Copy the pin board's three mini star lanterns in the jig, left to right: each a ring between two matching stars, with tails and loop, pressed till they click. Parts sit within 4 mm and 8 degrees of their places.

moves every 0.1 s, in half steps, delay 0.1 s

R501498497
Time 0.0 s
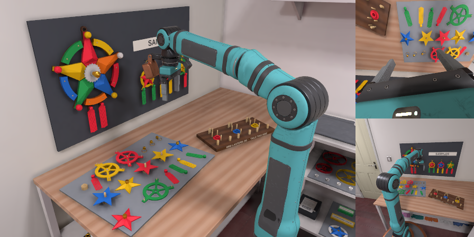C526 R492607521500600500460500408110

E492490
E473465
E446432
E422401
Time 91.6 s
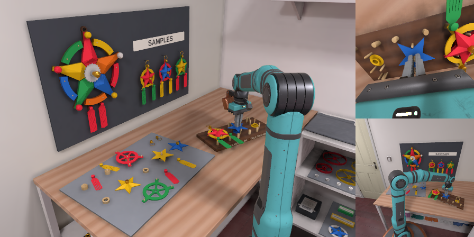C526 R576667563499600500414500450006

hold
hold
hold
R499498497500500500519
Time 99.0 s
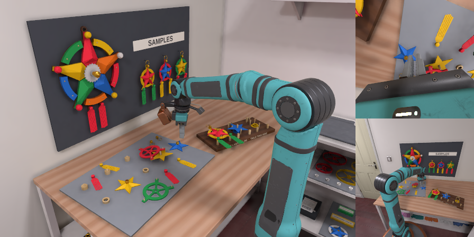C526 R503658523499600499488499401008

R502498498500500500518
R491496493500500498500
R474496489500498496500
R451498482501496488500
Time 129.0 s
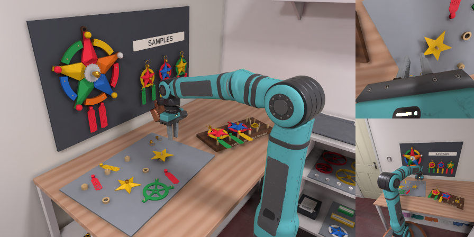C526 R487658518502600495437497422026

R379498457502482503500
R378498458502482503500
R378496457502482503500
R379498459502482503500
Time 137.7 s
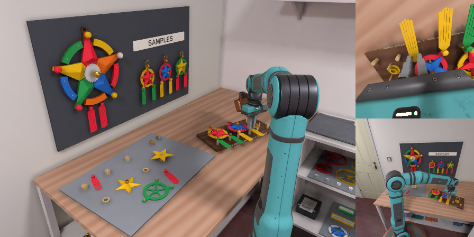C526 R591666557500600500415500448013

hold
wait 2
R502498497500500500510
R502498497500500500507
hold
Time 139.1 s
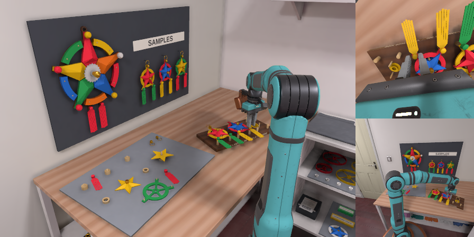C526 R591663557500600500415500448020

hold
R500498496500500500480
hold
hold
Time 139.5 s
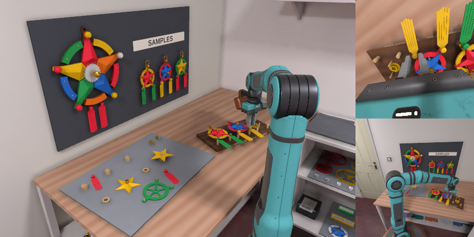C526 R590663557500600500415500448000

hold
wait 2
R501510498
R501522498
R501532498
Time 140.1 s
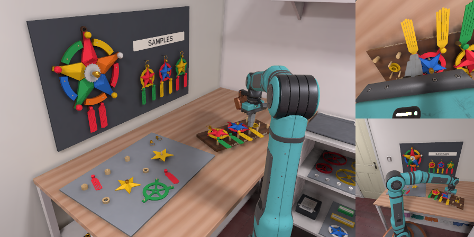C526 R590664557500600500415500448000

R501536498
R501538498
hold
hold
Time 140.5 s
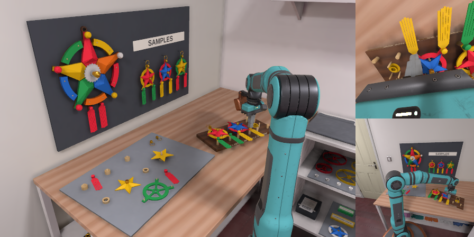C526 R590665557500600501415500448000

R501518498
R497498498498500499526
R476476497
R447456495500504500500
R418452492502514501500
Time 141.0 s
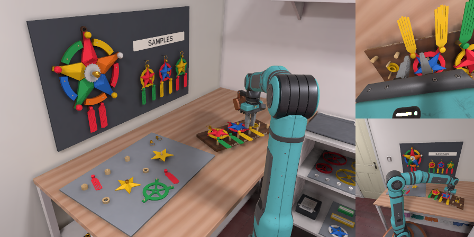C526 R584660557500600500414500449026

R405470491500526500500
R409488494500536500500
R419494496500542500500
R430496495501544503500
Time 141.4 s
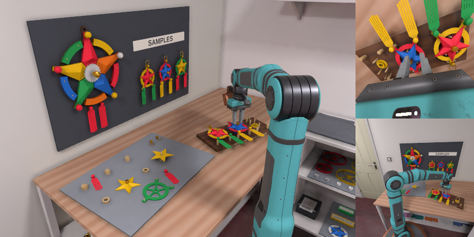C526 R570658557501600500406501466026

R432496495501544503500
R433498494499544502500
R434496495500544500500
R434498495500542500500
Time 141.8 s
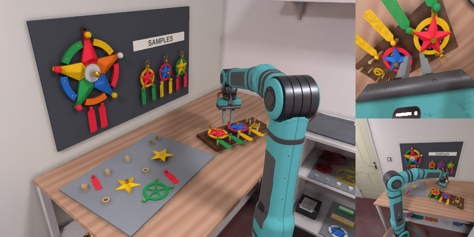C526 R557658556500600500400500494026

R434496496502542500500
R434498496500544502500
R433498495500544502500
R433498496500544502500
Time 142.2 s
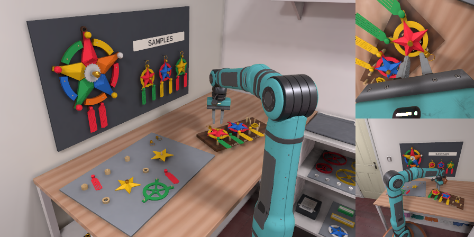C526 R545658556500600500402500522026

R433496494500542500500
R434496496500544500500
R434498495500544500500
R434498495501544502500
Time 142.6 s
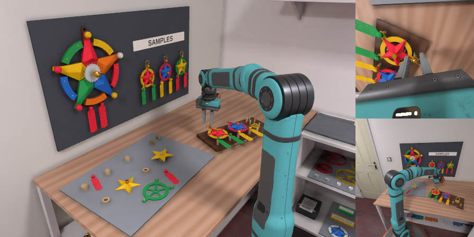C526 R532658556501600500412501548026

R434496495501542502500
R433496495501542502500
R435498496500544500500
R435498495500544500500
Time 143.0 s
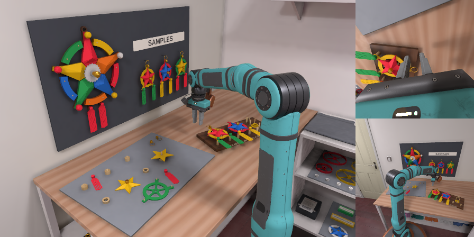C526 R520658555500600500428500570026

R434498495500544500500
R435496495500542503500
R432496496500542503500
R436498496499544502500
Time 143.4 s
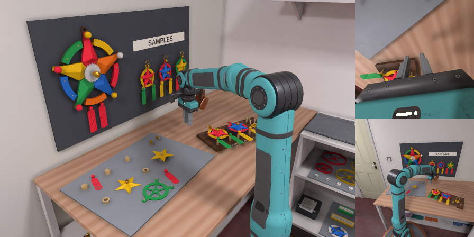C526 R508658555500600500450500587026

R434498494500544500500
R434498495500544500500
R433496495500544500500
R434500496500544500500
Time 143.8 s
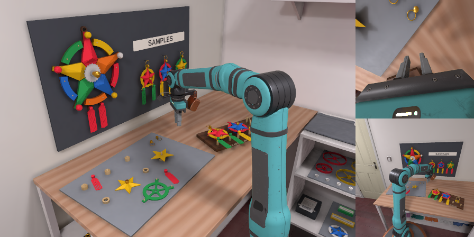C526 R495658554500600500477500597026

R433500496500542502500
R432504495500542502500
R430510495500542502500
R426524496500538500500
